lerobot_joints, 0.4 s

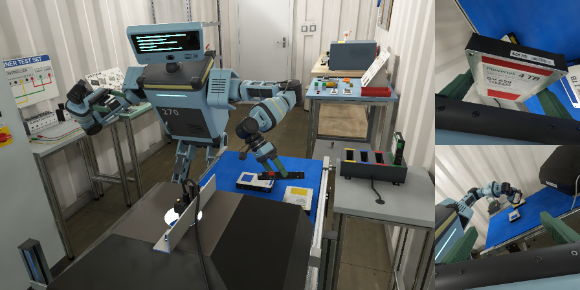R joints 70 44 -14 121 -60 65 -15, 430 -129 348, 2 99 -12, 96 -5 -28, 110. L joints -35 99 52 111 -128 89 -15, 457 587 112, 15 61 -77, -70 -48 -52, 101. Torso joints 376. Base. Camera 1454 764 667, -85 -35 -39, -36 93 -6
{"right_j1.pos": 70.2, "right_j2.pos": 43.6, "right_j3.pos": -14.2, "right_j4.pos": 121.0, "right_j5.pos": -60.0, "right_j6.pos": 64.9, "right_j7.pos": -14.6, "right_grip.pos": 100, "left_j1.pos": -35.2, "left_j2.pos": 99.4, "left_j3.pos": 52.2, "left_j4.pos": 110.6, "left_j5.pos": -128.4, "left_j6.pos": 88.9, "left_j7.pos": -14.7, "left_grip.pos": 92, "t1.pos": 375.8, "forward.pos": 0.0, "left.pos": 0.0, "turn_left.pos": 0.0}

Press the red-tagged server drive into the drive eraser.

{"right_j1.pos": 70.1, "right_j2.pos": 43.7, "right_j3.pos": -14.1, "right_j4.pos": 121.0, "right_j5.pos": -59.9, "right_j6.pos": 64.9, "right_j7.pos": -14.7, "right_grip.pos": 100, "left_j1.pos": -32.2, "left_j2.pos": 91.0, "left_j3.pos": 53.0, "left_j4.pos": 113.2, "left_j5.pos": -134.4, "left_j6.pos": 90.6, "left_j7.pos": -4.1, "left_grip.pos": 83, "t1.pos": 375.9, "forward.pos": 0.0, "left.pos": 0.0, "turn_left.pos": 0.0}
